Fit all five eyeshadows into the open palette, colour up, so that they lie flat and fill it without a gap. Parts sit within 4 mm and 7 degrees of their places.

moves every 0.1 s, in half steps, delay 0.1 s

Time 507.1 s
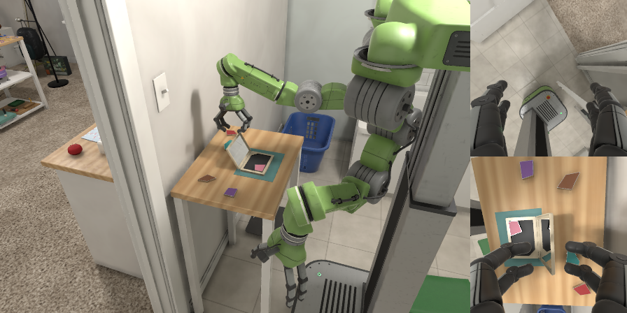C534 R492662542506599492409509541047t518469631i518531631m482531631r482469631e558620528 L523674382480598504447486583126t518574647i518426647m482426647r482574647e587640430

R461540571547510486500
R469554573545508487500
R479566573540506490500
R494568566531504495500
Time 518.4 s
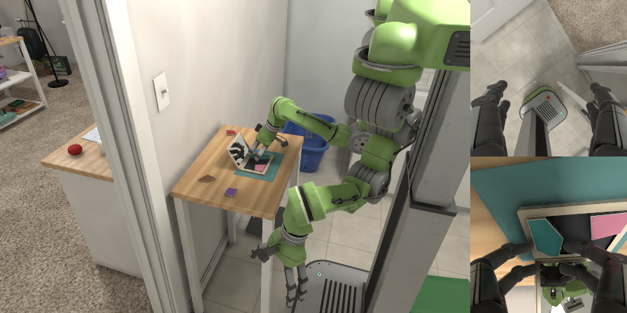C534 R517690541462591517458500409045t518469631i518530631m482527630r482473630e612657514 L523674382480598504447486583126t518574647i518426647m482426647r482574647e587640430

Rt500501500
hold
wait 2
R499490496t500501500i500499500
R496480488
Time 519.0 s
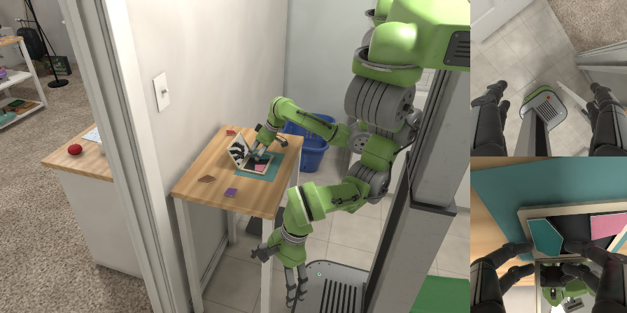C534 R517690540462591517458500409043t518471631i518530631m482529630r482471630e612657514 L523674382480598504447486583126t518574647i518426647m482426647r482574647e587640430

R489470476493506500500
R484470462486514501500
R476472451477524499500
R473478443469532498500
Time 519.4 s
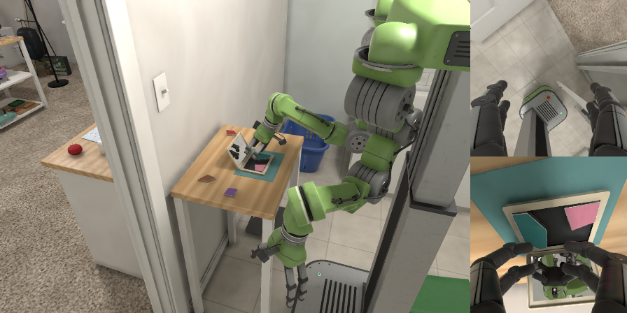C534 R513684533463592513449491414042t518471631i518529631m482529630r482471630e607656515 L523674382480598504447486583126t518574647i518426647m482426647r482574647e587640430

R473484443463538497500
R473488443460540497500
R475490442459542495500
R476492443460542492500
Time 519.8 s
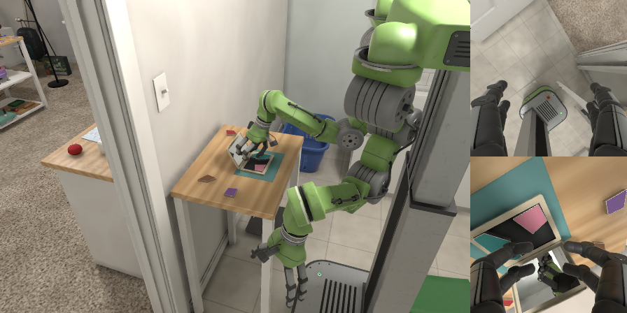C534 R508681520467594497427473438042t518471631i518529631m482529630r482471630e598653515 L523674382480598504447486583126t518574647i518426647m482426647r482574647e587640430

R474494445461542491500
R474498445462542488500
R476498443462542486500
R477498445462542486500
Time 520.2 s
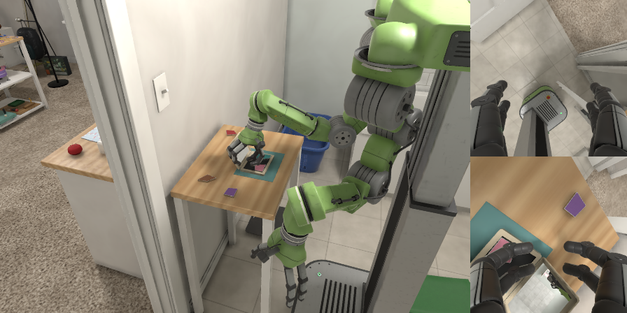C534 R502681508472594481410468472042t518471631i518529631m482529630r482471630e591650515 L523674382480598504447486583126t518574647i518426647m482426647r482574647e587640430

R475502446464542484500
R474504445464542482500
R475504442465542479500
R475506442466540478500
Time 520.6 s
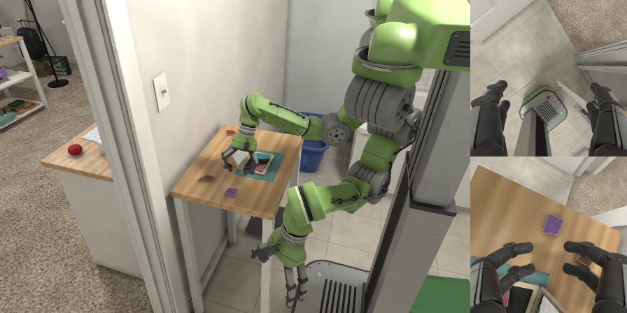C534 R497682495477591465403478509042t518471631i518529631m482529630r482471630e585647515 L523674382480598504447486583126t518574647i518426647m482426647r482574647e587640430

R475508446470534480500
R479510451474530482500
R484512457481522487500
R487512465486516491500
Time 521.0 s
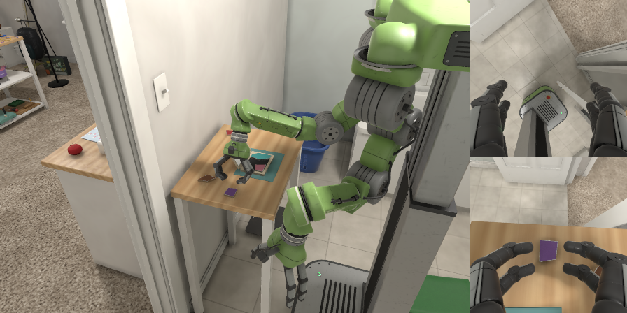C534 R491684484480586453405496532042t518471631i518529631m482529630r482471630e579645514 L523674382480598504447486583126t518574647i518426647m482426647r482574647e587640430

R491512477491510494500
R495506486
R500504493
hold
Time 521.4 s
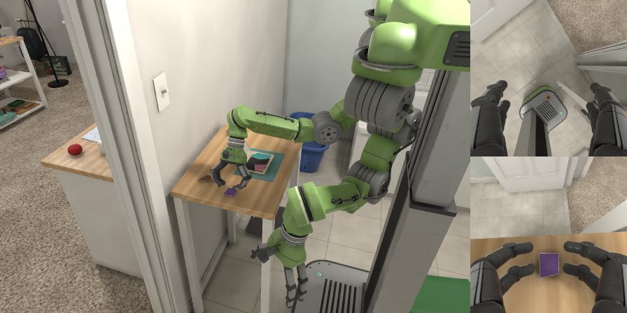C534 R490686481481585451407500537042t518471631i518529631m482529630r482471630e578645513 L523674382480598504447486583126t518574647i518426647m482426647r482574647e587640430

hold
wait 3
R501504502
R501510502
R502516503
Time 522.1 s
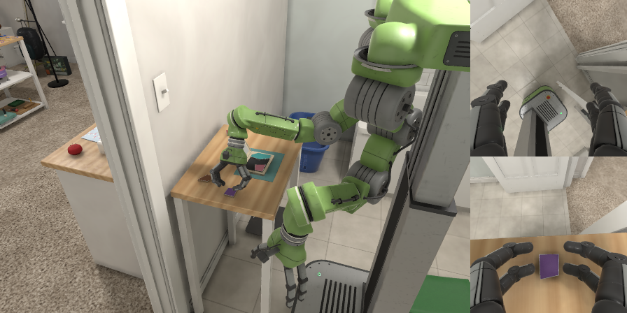C534 R490686480481585451407500536042t518471631i518529631m482529630r482471630e578645513 L523674382480598504447486583126t518574647i518426647m482426647r482574647e587640430

R501518502500502500500
R501518502
R503514500
R503510500
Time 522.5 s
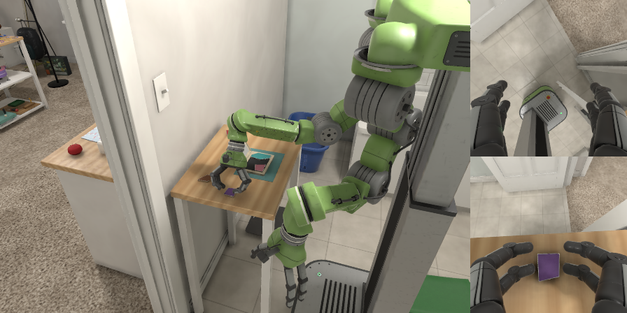C534 R490690481480585451407500537042t518471631i518529631m482529630r482471630e579646513 L523674382480598504447486583126t518574647i518426647m482426647r482574647e587640430

R503506500
R501502502
hold
hold
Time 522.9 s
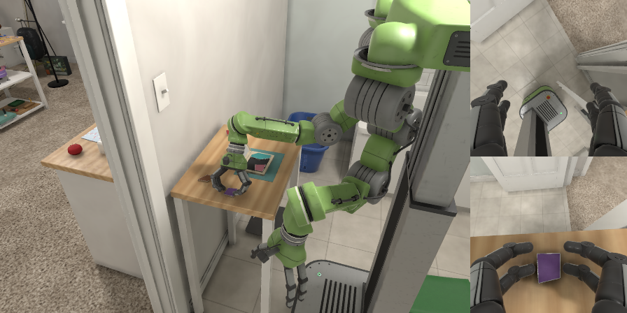C534 R490692481480585451407500537042t518471631i518529631m482529630r482471630e579646513 L523674382480598504447486583126t518574647i518426647m482426647r482574647e587640430

hold
Rt500505500i500494500m500496501r500505501
hold
Ri500494499m500495500r500505500
Rt500502500m500495500r500504500
Rt500502500i500498500
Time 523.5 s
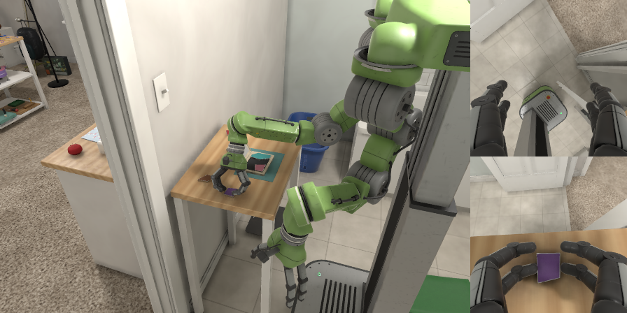C534 R490692481480585451407500537031t518476631i518523631m482524631r482476631e579646513 L523674382480598504447486583126t518574647i518426647m482426647r482574647e587640430

Rt500502500m500499500r500501500
Rt500499499i500497499m500497498r500504498
R502500499t500500498i500495497m500494497r500506497
Ri500495498
Ri500497499
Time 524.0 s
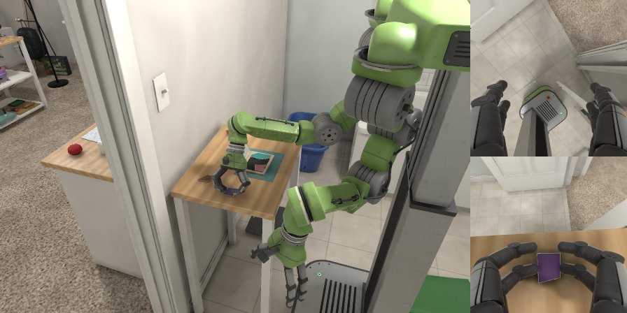C534 R490692481480585451407500537026t518477630i518519629m482524631r482477631e579646513 L523674382480598504447486583126t518574647i518426647m482426647r482574647e587640430

Ri500499500
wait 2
R503496500i500501500m500495498
R503492500i500501500m500494498
R501484502i500500501
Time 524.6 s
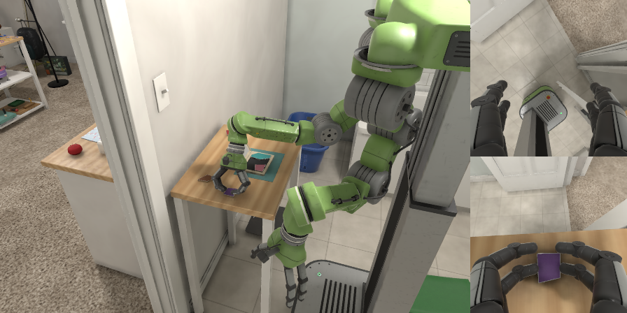C534 R490692481480585451407500537024t518478629i518518629m482524631r482477631e579646513 L523674382480598504447486583126t518574647i518426647m482426647r482574647e587640430

R501480502i500499500
R503482500
R503486500
R503490500
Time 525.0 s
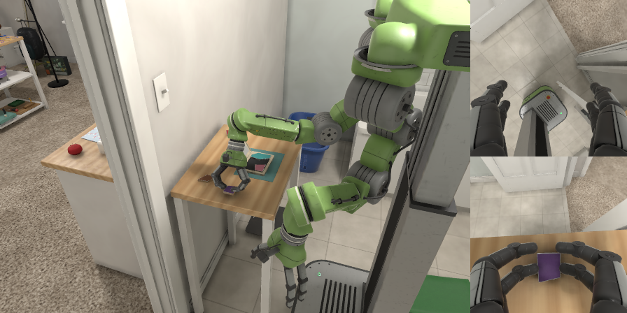C534 R490688481480585451407500537023t518478629i518517629m482524631r482477631e579646513 L523674382480598504447486583126t518574647i518426647m482426647r482574647e587640430

hold
hold
hold
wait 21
R504488505
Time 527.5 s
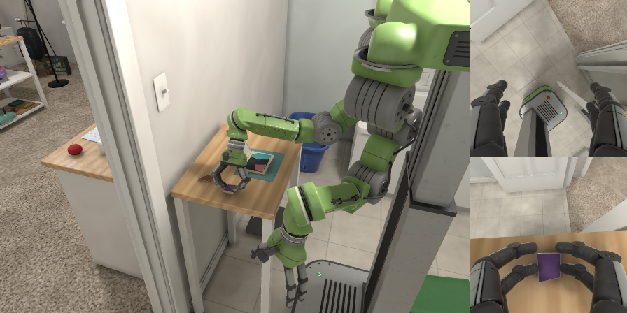C534 R490687481480585451407500537023t518478629i518517629m482524631r482477631e578646513 L523674382480598504447486583126t518574647i518426647m482426647r482574647e587640430

R507476510498498501500
R515470524498490501500
R523468535500478500500
R530472547500464500500
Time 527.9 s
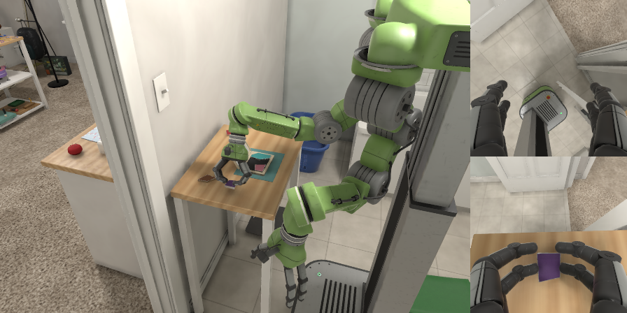C534 R493682485483585449405499530023t518478629i518517629m482523631r482477631e578644515 L523674382480598504447486583126t518574647i518426647m482426647r482574647e587640430

R533480555500452500500
R535488558499444498500
R538492559500442497500
R538494559502440499500
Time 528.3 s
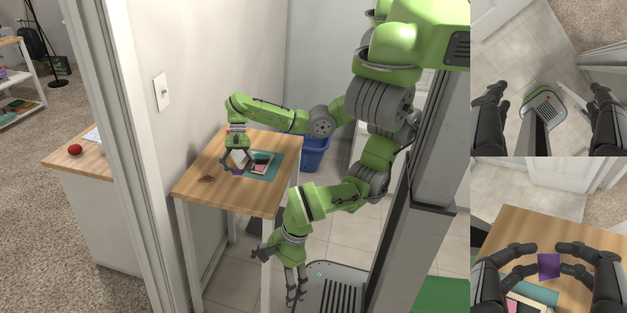C534 R500679497503584447400500494023t518478629i518517629m482523631r482477631e574640520 L523674382480598504447486583126t518574647i518426647m482426647r482574647e587640430

R537498560502440499500
R538502562500440500500
R538504562500440500500
R538508562502440499500
